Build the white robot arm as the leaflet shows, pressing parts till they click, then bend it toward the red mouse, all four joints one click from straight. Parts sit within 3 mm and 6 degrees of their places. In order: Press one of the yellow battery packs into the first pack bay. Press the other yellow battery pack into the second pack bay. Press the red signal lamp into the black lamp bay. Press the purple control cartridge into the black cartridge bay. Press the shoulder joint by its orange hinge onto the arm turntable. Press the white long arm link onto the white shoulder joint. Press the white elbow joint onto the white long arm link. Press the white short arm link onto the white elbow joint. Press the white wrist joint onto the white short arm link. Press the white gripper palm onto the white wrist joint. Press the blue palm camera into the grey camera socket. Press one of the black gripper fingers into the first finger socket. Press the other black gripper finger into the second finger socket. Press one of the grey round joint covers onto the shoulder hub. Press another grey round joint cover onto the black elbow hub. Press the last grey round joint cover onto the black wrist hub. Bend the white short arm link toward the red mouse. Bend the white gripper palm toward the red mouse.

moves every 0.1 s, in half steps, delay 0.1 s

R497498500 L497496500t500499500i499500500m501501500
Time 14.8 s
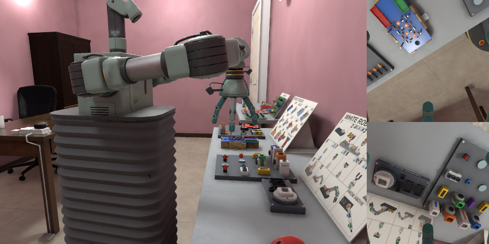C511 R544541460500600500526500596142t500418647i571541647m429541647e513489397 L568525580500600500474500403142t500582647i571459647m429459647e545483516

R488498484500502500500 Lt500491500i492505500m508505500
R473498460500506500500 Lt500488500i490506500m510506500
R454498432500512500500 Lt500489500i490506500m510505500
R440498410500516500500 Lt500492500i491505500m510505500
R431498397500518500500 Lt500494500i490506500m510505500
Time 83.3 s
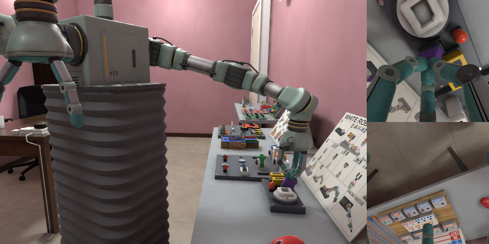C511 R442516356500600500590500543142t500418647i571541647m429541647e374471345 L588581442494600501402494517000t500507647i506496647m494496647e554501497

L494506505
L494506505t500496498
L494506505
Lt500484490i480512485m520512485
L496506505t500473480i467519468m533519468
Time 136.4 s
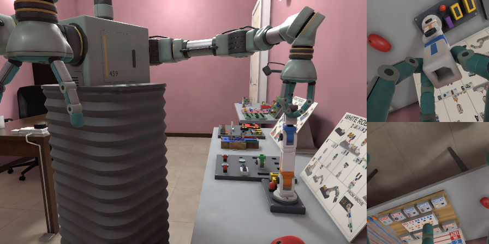C511 R442516356500600500590500543142t500418647i571541647m429541647e374471345 L579528425495600506517495599019t500539646i505496646m494496645e554472487

L498508504
hold
hold
L500504503t500478493i482514486m520512485
L501508504t500471489i475518478m527516476
L499512506t500470488i474519476m528517475
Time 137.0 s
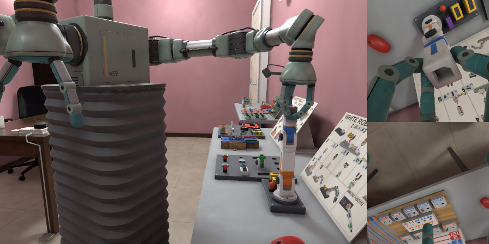C511 R442516356500600500590500543142t500418647i571541647m429541647e374471345 L579529425495600505517495599019t500539646i505496646m494496645e554473487

L499514506
L499518506i470518473m528517475
L501522504
L500524503
L500524503t500472490
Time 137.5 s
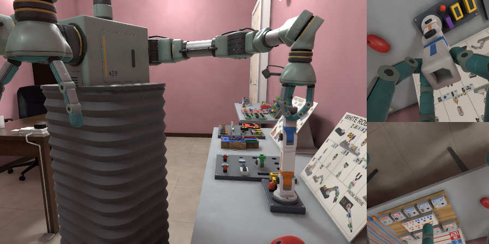C511 R442516356500600500590500543142t500418647i571541647m429541647e374471345 L579530425495600505517495599018t500537646i505496645m495495645e554474487

L498524504
L498526504
hold
L501524504
L499516506
L499508506
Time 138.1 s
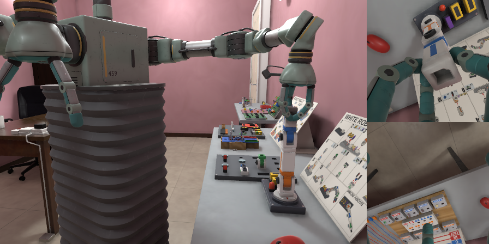C511 R442516356500600500590500543142t500418647i571541647m429541647e375471345 L579530425495600506517495598018t500537645i505496645m495495645e554474487

L498500504
L500494503
L498494504
hold
hold
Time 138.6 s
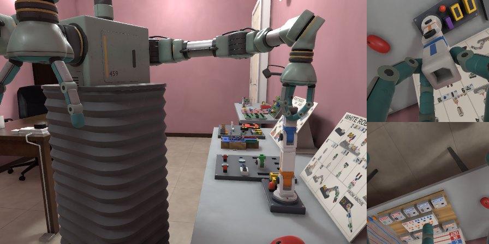C511 R442516356500600500590500543142t500418647i571541647m429541647e374471345 L579530425494600506517495599018t500537646i505495645m495495645e554473487

hold
hold
Lt500515500i503500498m495499499
Lt500521499i508497500m491497500
Lt500522499m491496501
Lt500509499i510495501m489494502
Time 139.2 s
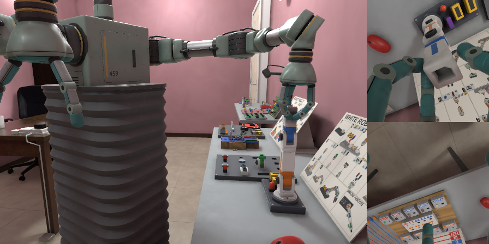C511 R442516356500600500590500543142t500418647i571541647m429541647e374471345 L579529425495600505517496599033t500552645i508494645m490494644e555473488

Lt500495501i511495502m491495502
Lt500491501i508496501m494497501
Lt500493501
hold
hold
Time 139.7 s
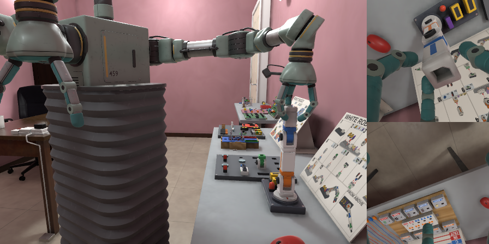C511 R442516356500600500590500543142t500418647i571541647m429541647e374471345 L579529425495600505517496599048t500550646i520489646m480489646e555473488

L498464504
L499428506499500498500
L500394510
L497384520497500500500
L499382538497500500500
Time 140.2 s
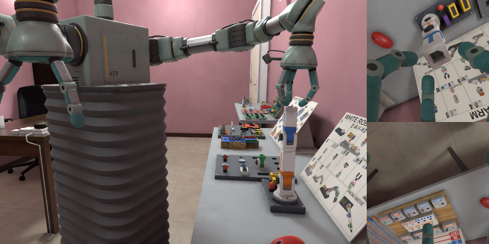C511 R442516356500600500590500543142t500418647i571541647m429541647e374471345 L579516426495600505517496599048t500549646i520489646m480489646e554467488

L501398559497500500500
L505448586497500500500
L505502604497500500500
L506550608497500500500
L505574601497500500500
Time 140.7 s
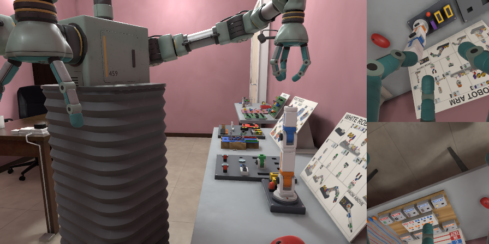C511 R442516356500600500590500543142t500418647i571541647m429541647e374471345 L580503443497600502517498599048t500549646i520489646m480489646e557456504

L503590590497500500500
L502594583497500500500
L501598579497500500500
L503600578
L503600578497500500500
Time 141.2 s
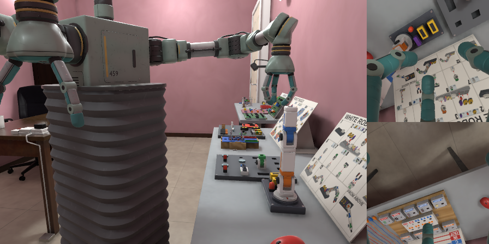C511 R442516356500600500590500543142t500418647i571541647m429541647e374471345 L581525463497600500516501599048t500549646i520489646m480489646e560471528

L503600578
L502600576496500498500
L502600576
L502600576496500498500
L502600576
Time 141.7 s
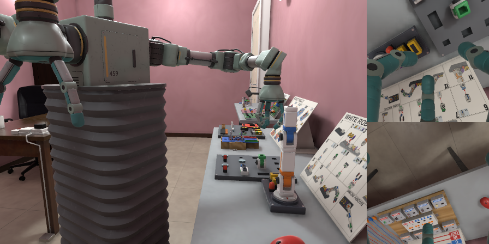C511 R442516356500600500590500543142t500418647i571541647m429541647e374471345 L582549480498600498517503599048t500549646i520489646m480489646e556486545

L502602573496500498500
L501602569
L502594556
L500580540499500498500
L500548523
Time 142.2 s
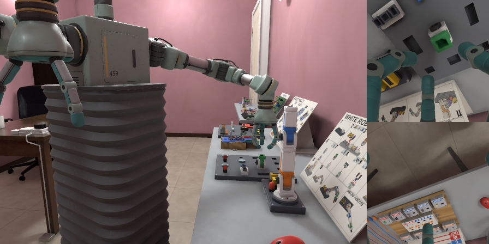C511 R442516356500600500590500543142t500418647i571541647m429541647e374471345 L583573496499600496517504598048t500549646i520489646m480489646e550496557

L497520510499500498500
hold
hold
hold
hold
hold
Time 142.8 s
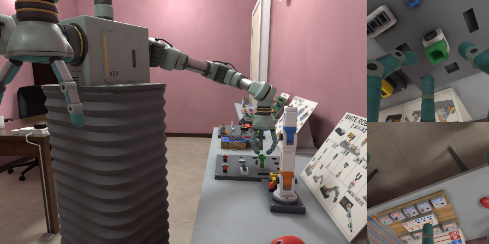C511 R442516356500600500590500543142t500418647i571541647m429541647e374471345 L583578497499600495517505598048t500549646i520489646m480489646e548499559

L500496500
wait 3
L497520500
L497540500
L497550500
L498542501
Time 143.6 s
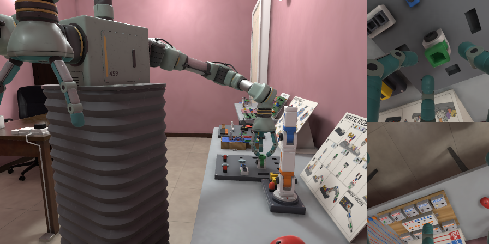C511 R442516356500600500590500543142t500418647i571541647m429541647e374471345 L583581497499600495517505598048t500549646i520489646m480489646e548500558

L498524501
hold
L498498501
hold
hold
L498498501t500495500i496502500m504502500
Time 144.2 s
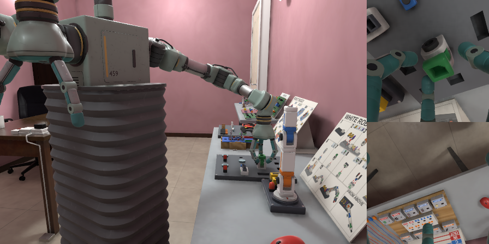C511 R442516356500600500590500543142t500418647i571541647m429541647e374471345 L583587497499600495517505598048t500549646i520489646m480489646e548503556

hold
Lt500495500m504502500
Lt500495500i496502500m504502500
Lt500495500i496502500m504502500
Lt500496500i496502500m504502500
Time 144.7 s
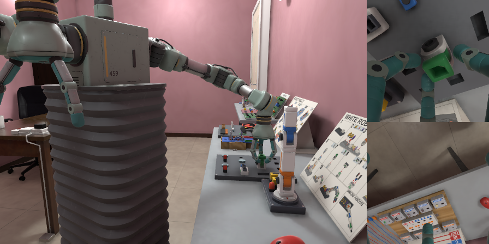C511 R442516356500600500590500543142t500418647i571541647m429541647e374471345 L583587497499600495517505598037t500543646i516491646m484491646e548503556

Lt500496500i496502500m504502500
Lt500496500i496502500m504502500
Lt500496500i496502500m504503500
Lt500496500i496503500m504503500
Lt500496500i496503500m504503500
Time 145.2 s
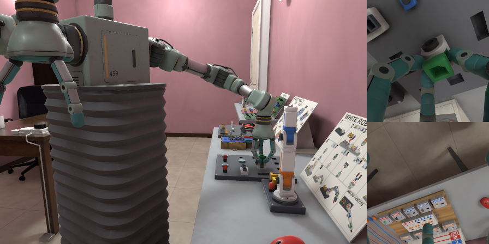C511 R442516356500600500590500543142t500418647i571541647m429541647e374471345 L583587497499600495517505598023t500536646i510494647m490494647e548503556

L498496501t500496500i496503500m505503500
L498484501t500501500i495503499m505503499
L498470501t500497499i495503497m505503497
L500452503t500490497i488507492m512508491
L498436501t500483495i482510486m518511486
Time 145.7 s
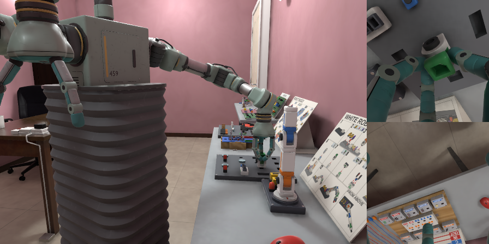C511 R442516356500600500590500543142t500418647i571541647m429541647e374471345 L583584497499600495517505598018t500535646i506496647m494496647e548502557

L498416494t500483495i481511486m519511485
L498400487t500483494
L498388474m519511486
L496384458
L495386444t500484495
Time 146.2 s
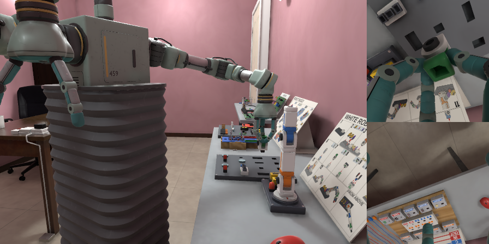C511 R442516356500600500590500543142t500418647i571541647m429541647e374471345 L583563494500600495517505598014t500533646i505496646m495497646e549494559

L494390432
L494396425
L493402418
L493408413
L493412408
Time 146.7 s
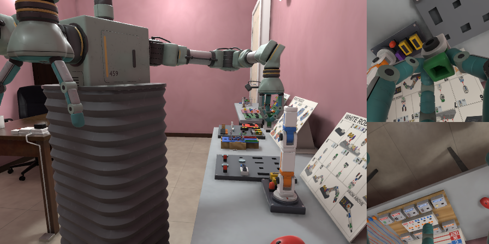C511 R442516356500600500590500543142t500418647i571541647m429541647e374471345 L582538477499600495517505598014t500533646i505496646m495497646e556484547

L494416405
L493418403500502500500
L493418403
L493420403
L491422402
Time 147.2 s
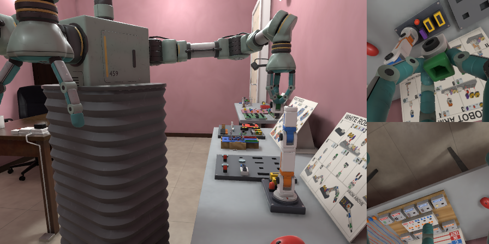C511 R442516356500600500590500543142t500418647i571541647m429541647e374471345 L580519454499600495518505598014t500533646i505496646m495497646e560472526

L493424400
L493432400
L492448406
L493482428
L496512458
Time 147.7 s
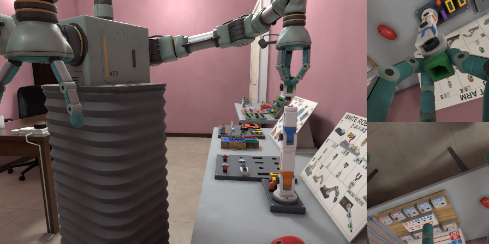C511 R442516356500600500590500543142t500418647i571541647m429541647e374471345 L579505430499600496518505598014t500533646i505496646m495497646e557460500

L499522486
hold
hold
hold
hold
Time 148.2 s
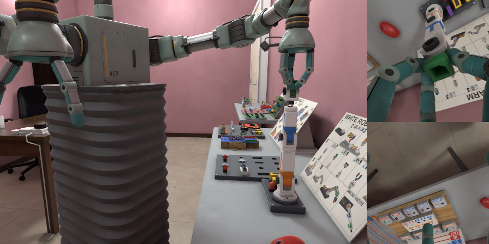C511 R442516356500600500590500543142t500418647i571541647m429541647e374471345 L579508426499600495518505598014t500533646i505496646m495497646e556462495

hold
hold
hold
hold
L498500504499500498500
L498500504498502497500
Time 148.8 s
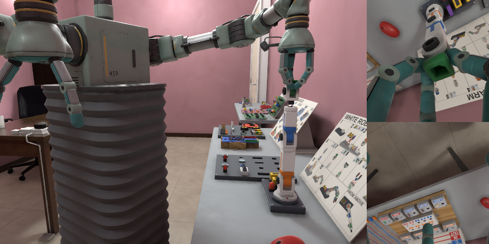C511 R442516356500600500590500543142t500418647i571541647m429541647e374471345 L579508426499600495518505598014t500533646i505496646m495497646e556462495

L498502504
L498502504
L498504504
L500504503
L500504503
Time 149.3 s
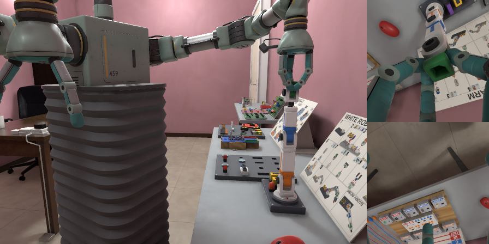C511 R442516356500600500590500543142t500418647i571541647m429541647e374471345 L578509426501600494519505598014t500533646i505496646m495497646e556463496

L498504504
L498504504
L499506506
hold
hold
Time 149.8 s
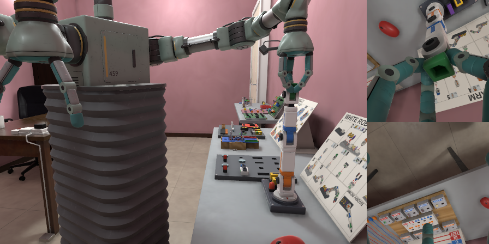C511 R442516356500600500590500543142t500418647i571541647m429541647e374471345 L578510426501600494519506598014t500533646i505496646m495497646e556464496

hold
Lt500476491i474516478m526516477
L500504507t500473489i471517473m530518473
L500508507t500472488i470518472m530518472
L499512506
L499516506
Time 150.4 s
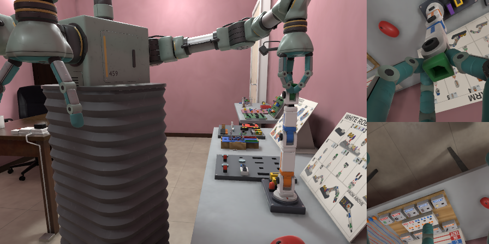C511 R442516356500600500590500543142t500418647i571541647m429541647e374471345 L578510426501600494519506598014t500532646i505496646m495496646e556464496

L499518506
L502522506
L502524506t500474489
L502528506
L502530506
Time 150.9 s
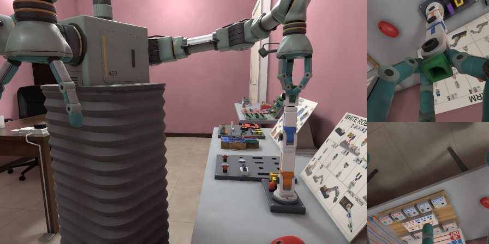C511 R442516356500600500590500543142t500418647i571541647m429541647e374471345 L578512426501600494519506598014t500531645i505495646m495495646e557465496

L502526506
L500528507
hold
hold
L501522504
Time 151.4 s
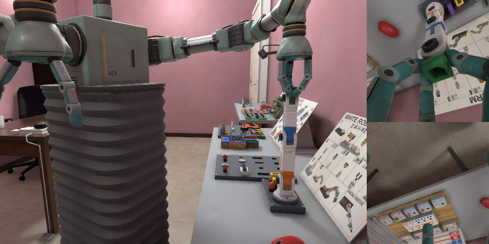C511 R442516356500600500590500543142t500418647i571541647m429541647e375471345 L578513426501600494519506598014t500531645i505495646m495495646e557466496

L501514504m530520471
L501506504
L501502504
L498500504
hold
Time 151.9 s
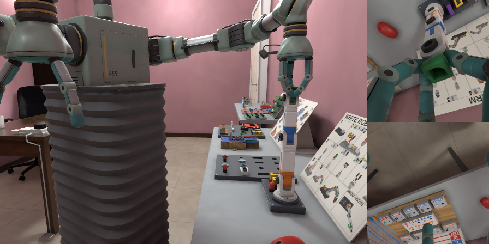C511 R442516356500600500590500543142t500418647i571541647m429541647e375471345 L579513426501600494519505598014t500530645i505494646m495494646e557465496

hold
hold
hold
Lt500512500i502502497m498502497
Lt500518500i508498500m492498500
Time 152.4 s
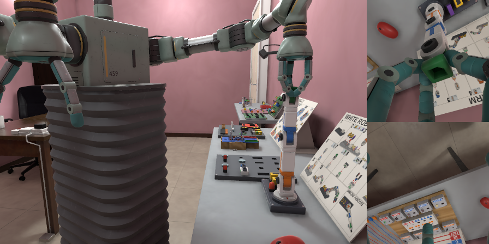C511 R442516356500600500590500543142t500418647i571541647m429541647e374471345 L578513426501600494519506598014t500531645i505494646m495495646e557465496

Lt500518499i508497500m492497500
Lt500509500i508496500m492496500
L499498506t500496500i508497499m492496499
Lt500492501i509495500m491495500
Li511494502m489494502
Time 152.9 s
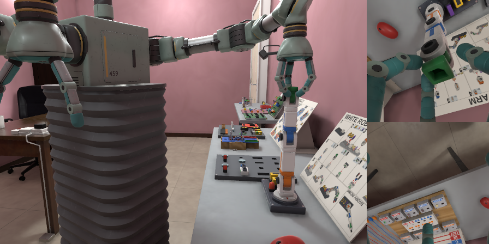C511 R442516356500600500590500543142t500418647i571541647m429541647e374471345 L579513426501600494519505598037t500545645i515491644m485491644e557466496

Lt500497501i512493502m488493502
Lt500500501i510494501m490495501
hold
hold
Lm499499500
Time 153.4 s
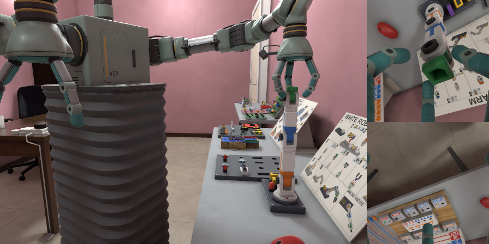C511 R442516356500600500590500543142t500418647i571541647m429541647e374471345 L578513426501600494519505598057t500541646i529483646m471484646e557466496

hold
L498480504
L498450507
L494426525
L486420555
L478444584
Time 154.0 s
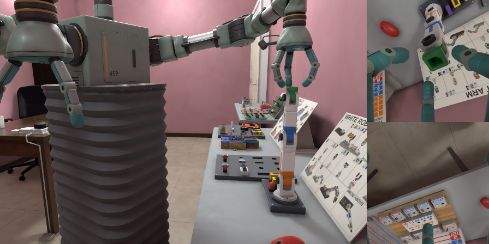C511 R442516355500600500590500543142t500418647i571541647m429541647e374471345 L578504429501600494519506598057t500541646i530483646m470483646e556461497

L472482606501498502500
L470522614
L471544612504500502500
L470558604
L473566600
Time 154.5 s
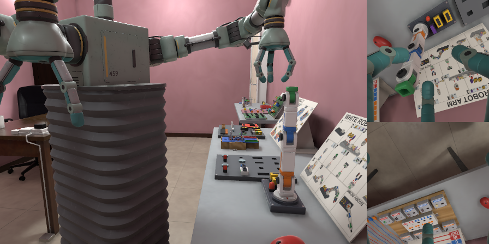C511 R442516356500600500590500543142t500418647i571541647m429541647e374471345 L572505452501600495518505598057t500541646i530483646m470483646e559458521

L473574595
L474580589503498500500
L477588582
L479596576
L482602566501500502500
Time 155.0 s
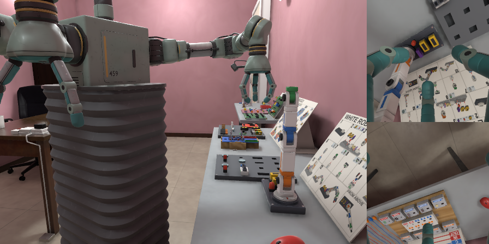C511 R442516356500600500590500543142t500418647i571541647m429541647e374471345 L566524473501600497517503598057t500541646i530483646m470483646e557470543

L485606556
L486608548503500500500
L487612540503500500500
L490616533
L490618527
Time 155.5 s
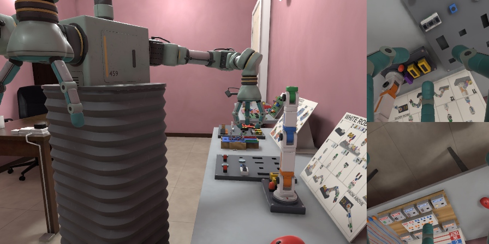C511 R442516356500600500590500543142t500418647i571541647m429541647e374471345 L563550485500600498517501598057t500541646i530483646m470483646e553484555

L492618523
L495618516502498499500
L496610511
L496598505
L497568502500500500500
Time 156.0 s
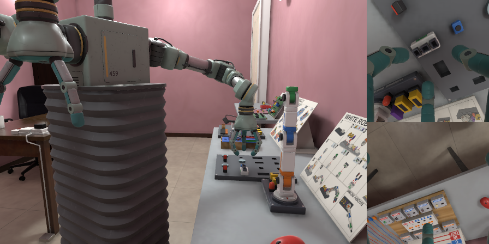C511 R442516356500600500590500543142t500418647i571541647m429541647e374471345 L562575489500600500517500599057t500541646i530483646m470483646e550497556

L498534501
L498508501
hold
hold
hold
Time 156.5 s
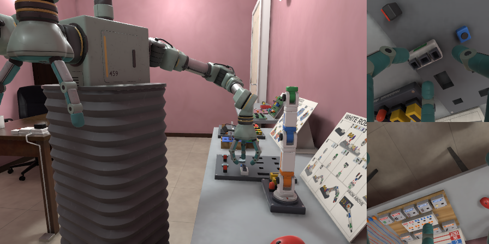C511 R442516356500600500590500543142t500418647i571541647m429541647e374471345 L562585489500600500517500599057t500541646i530483646m470483646e549502554

hold
L500496500
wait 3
L500520500t500496500i499501500m501500500
L500540500
L498550501t500496500
L498542501t500496500
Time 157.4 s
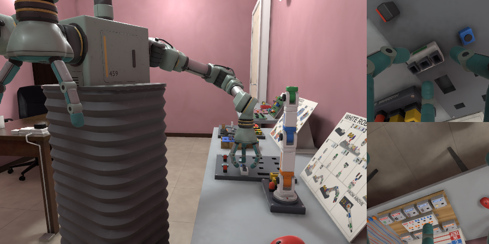C511 R442516356500600500590500543142t500418647i571541647m429541647e374471345 L562589489500600500517500599054t500538646i529483646m471483646e549504553

L498526501t500496500
Li496502499m504503499
Lt500489497i485509495m516509495
Lt500497499i496502499m504503499
Lt500502501i504497502m495497502
